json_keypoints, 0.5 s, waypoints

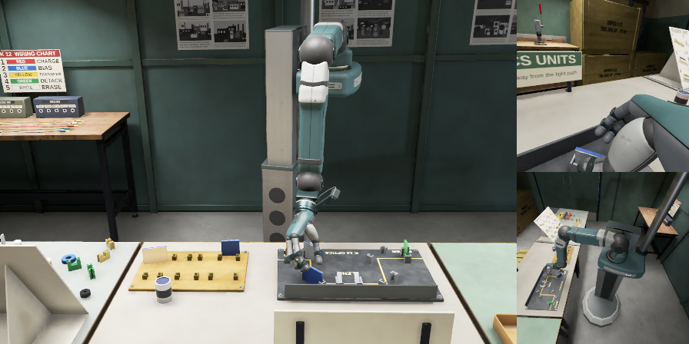R 120 -608 75, 47 -38 -80, -57 -82 5, 33, tips 15 23 124, 21 71 126, 4 71 125. Base. Camera 316 -1659 728, -28 89 -35, 96 30 -2
{"arm": {"points": [63.2, -562.6, 170.5, 134.9, -586.7, 73.6, 104.6, -630.1, 76.4], "thumb": [15.3, 22.8, 124.5], "index": [21.4, 71.1, 125.6], "middle": [4.3, 70.6, 125.2]}, "base": [0.0, 0.0, 0.000]}

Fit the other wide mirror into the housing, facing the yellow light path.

{"arm": {"points": [131.7, -585.0, 218.8, 186.6, -586.6, 108.7, 168.9, -637.6, 114.0], "thumb": [15.5, 22.0, 124.4], "index": [21.4, 71.7, 125.5], "middle": [4.3, 71.1, 125.2]}}
